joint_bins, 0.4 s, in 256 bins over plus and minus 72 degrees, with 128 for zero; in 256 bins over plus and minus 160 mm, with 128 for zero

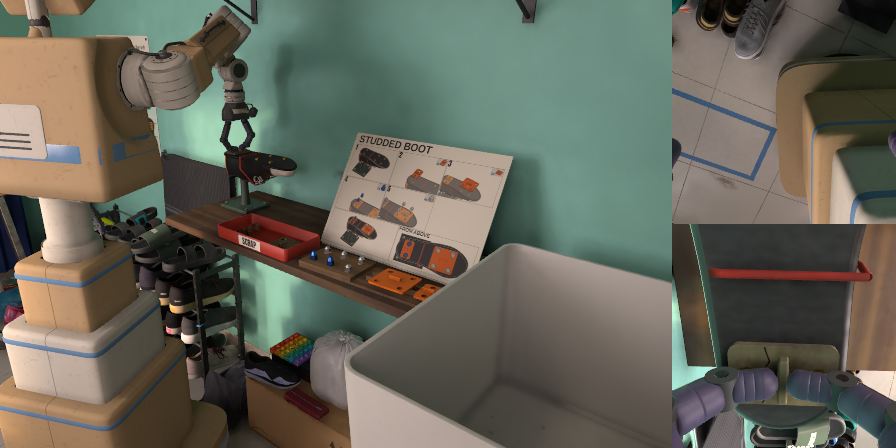R joints 113 2 -133 58 -64 40 -6, 509 -184 922, 0 0 -100, -89 45 0, 4, tips 0 -12 130, 0 9 130. L joints 3 17 -35 120 35 -115 94, 272 219 727, 0 0 -100, 0 -100 0, 126, tips 0 75 146, 0 -74 147. Torso joints 460. Base. Camera -911 -860 1269, 91 24 -35, 25 -97 0

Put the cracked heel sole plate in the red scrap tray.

129 128 128 128 128 128 128 0 128 131 126 128 125 127 128 128 128 128 128 128 128 255 128 128 128 128 128 128 128 128 128 128
